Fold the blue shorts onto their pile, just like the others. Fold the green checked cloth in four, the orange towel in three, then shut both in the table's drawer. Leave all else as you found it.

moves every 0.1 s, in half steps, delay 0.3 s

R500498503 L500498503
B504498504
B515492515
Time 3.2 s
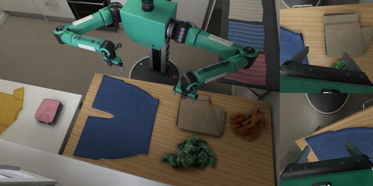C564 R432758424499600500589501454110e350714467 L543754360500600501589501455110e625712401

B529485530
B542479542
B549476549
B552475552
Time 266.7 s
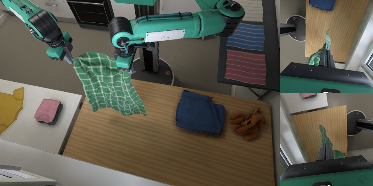C564 R408657369500600500523500597003e344614435 L476658352500600499477499403003e564619378

R515504551 L522502548
R515502551 L522502548
R515502551 L522502548
R515502551 L522504548
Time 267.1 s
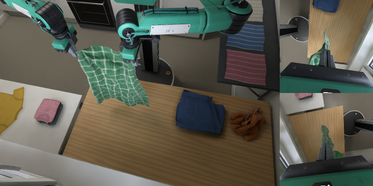C564 R410658379500600500524501597003e341614439 L481659362500600499477499403003e570618380

R515502551 L523502550
R515502551 L522502551
R515502551 L522502548
R515502551e491498511 L521502546
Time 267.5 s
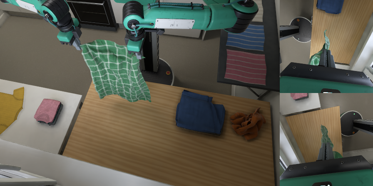C564 R413659389500600500524501597003e338615442 L485660372500600499477499403003e576620382

R515502551e493496510 L522502548
R515502551e493496510 L522502548
R513502552 L522502548
R512502551 L521502546
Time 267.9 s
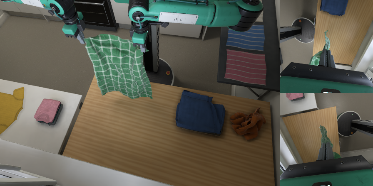C564 R416660399500600499524501597003e336615445 L490661381500600499477499403003e581620384

R513500545 L519502543
R512502541502500499500 L516502540
R511502532 L514500529
R506500523 L510500520
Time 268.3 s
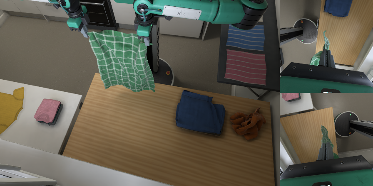C564 R418661409499600499524501597003e335614448 L494662391500600499477499403003e585621386

R504498512 L504500512
L502498506
hold
hold
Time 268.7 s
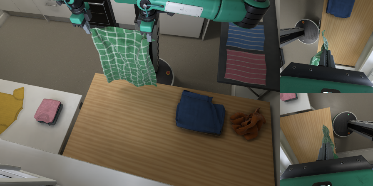C564 R420661415500600500524500597003e334614448 L496662396500600500477500403003e587621387

hold
hold
B500507500
B500521500
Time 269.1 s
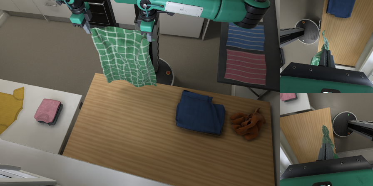C564 R420661415500600500524500597003e334614448 L496662396500600500477500403003e587621387

B500537500
B500549500
B500554500
B500552500
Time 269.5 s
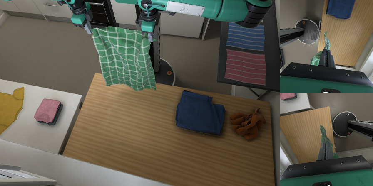C564 R423662414501600500524500597003e337614447 L499662396501600500477500403003e591621386

L496498505500502500500 B500542500
B500527500
hold
hold
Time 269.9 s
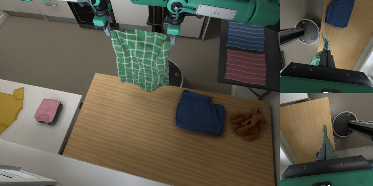C564 R449661408499600500524500597003e358614442 L525662389499600500477500403003e612621382

hold
hold
hold
hold
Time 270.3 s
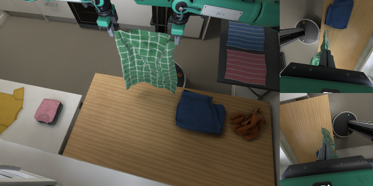C564 R449662408500600500524500597003e364615442 L526662389500600500476500403003e617621379

hold
hold
hold
hold
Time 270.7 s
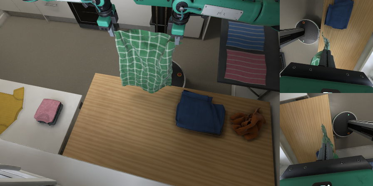C564 R451661407500600500524500597003e364614441 L528662389500600500476500403003e618621380

hold
hold
hold
hold
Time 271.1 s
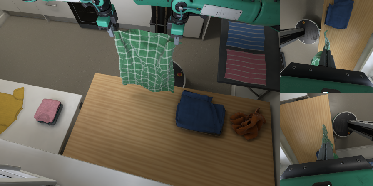C564 R450661408500600500524500597003e365614441 L526662389500600500476500403003e618621380

hold
hold
hold
hold
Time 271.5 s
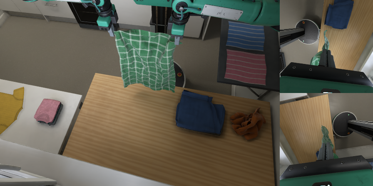C564 R451661408500600500524500597003e364614441 L527662389500600500476500403003e618621380

hold
hold
hold
hold
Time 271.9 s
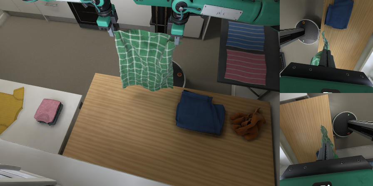C564 R451661408500600500524500597003e364614441 L527662389500600500476500403003e618621380

hold
hold
hold
hold
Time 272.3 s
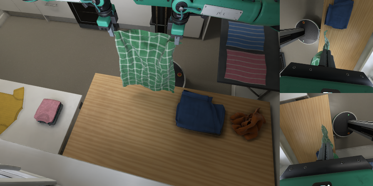C564 R451661408500600500524500597003e364614441 L527662389500600500476500403003e618621380

hold
hold
hold
hold
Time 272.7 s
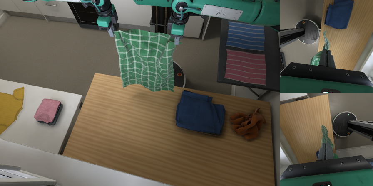C564 R451661408500600500524500597003e364614441 L527662389500600500476500403003e618621380

hold
hold
hold
hold
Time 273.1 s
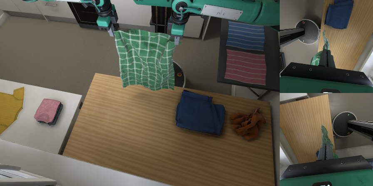C564 R451661408500600500524500597003e364614441 L527662389500600500476500403003e618621380

hold
hold
hold
hold
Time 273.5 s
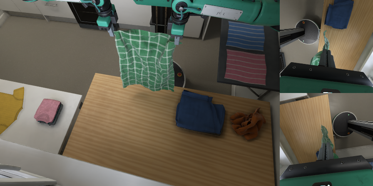C564 R451661408500600500524500597003e364614441 L527662389500600500476500403003e618621380

hold
hold
hold
hold
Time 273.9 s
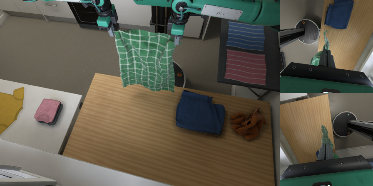C564 R451661408500600500524500597003e364614441 L527662389500600500476500403003e618621380

hold
hold
hold
hold
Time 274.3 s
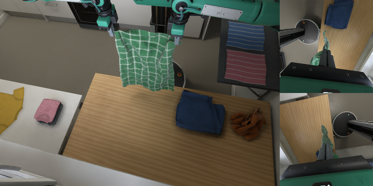C564 R451661408500600500524500597003e364614441 L527662389500600500476500403003e618621380

hold
hold
hold
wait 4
R497510500 L502510499
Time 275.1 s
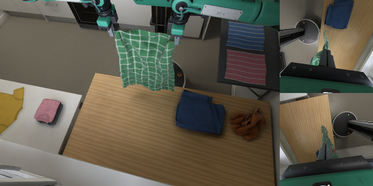C564 R451661408500600500524500597003e364614441 L527662389500600500476500403003e618621380

R495524494 L500524493
R492538489 L498538487
R489546481 L496544478
R485548469 L494548467500498500500
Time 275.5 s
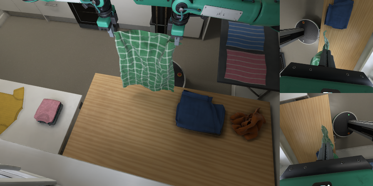C564 R450663407500600500524500597003e364615441 L527663389500600500476500403003e618621380

R485546459 L492546459
R485538452 L491538450
R484530447 L489530444
R484526443 L488526442
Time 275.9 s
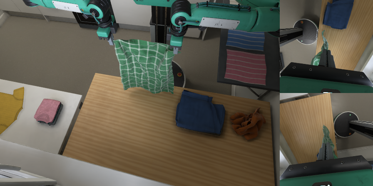C564 R448673401500600501524499597003e364620441 L526673383500600500477500403003e618627380

R485526442e512510482 L485526442
R485528442e512506479 L486526443
R486530443 L486530443
R488532445 L488532445e479512491
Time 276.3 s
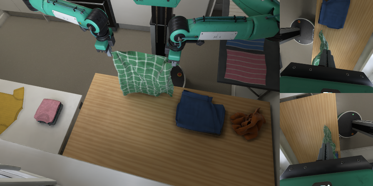C564 R444680390500600501524499597003e365625439 L523680370500600500477500403003e616631379

R488534445 L488532445e479508491
R486534446 L487534448
R487536448 L485536449
R485538449 L487538448
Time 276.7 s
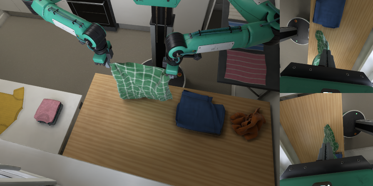C564 R441686377500600501524499597003e368627435 L521687358500600501477501403003e612634377

R487540451 L487538448
R488542452 L488542452
R489542451 L489542454
R489544454 L489542454
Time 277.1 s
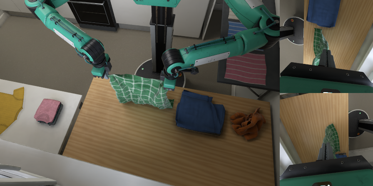C564 R438695366500600501524499597003e372631431 L518695346500600500477500403003e607636375

R489544454 L489544454
R488546457 L489546454
R488546457498498501500 L488546457e459518490
R488548457e533520474 L490548458e460516492
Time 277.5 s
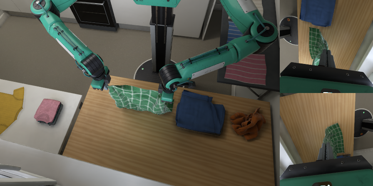C564 R436704355500600501524499597003e376636426 L515705336500600501477501403003e601641374

R490550458 L490548458
R491548460 L490550458
R489550461 L491550460
R492552461 L490550463
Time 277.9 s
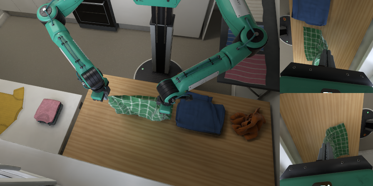C564 R433715345500600501523499597003e382640422 L513715326500600501477501403003e594645372

R492552464 L492550464
R492548469 L492548469
R493540473 L493542473
R496530481 L493528480
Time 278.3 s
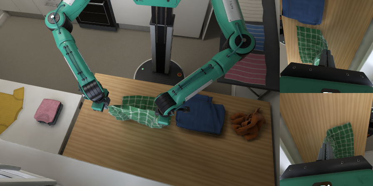C564 R431726336500600501523499597003e389646417 L511726317500600501477501403003e585650371

R496520488 L496520488
R498508497
L501500502
R501496502498500501500
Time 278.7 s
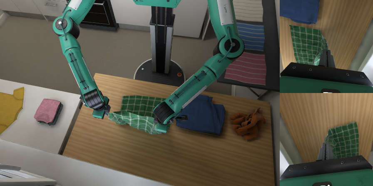C564 R430734331500600501523499597003e396652414 L509735312500600500477500403003e577655372

hold
hold
hold
L500498503
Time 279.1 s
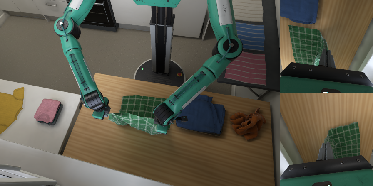C564 R430735330500600500523500597003e397652414 L509736311500600500477500403003e576655372

L500498503
R502498503 L500498503
L500498503
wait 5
R498502494 L500500500
R494508482 L500504497500502500500
R493514470 L500510493
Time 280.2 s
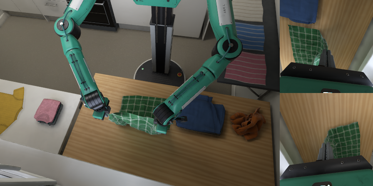C564 R430735330500600500523500597003e398653414 L509736311500600500477500403003e576655372

R492520461 L503514490
R490524455 L503518493
R490526458 L505522496
R499514488496500501500 L511518515496498501500
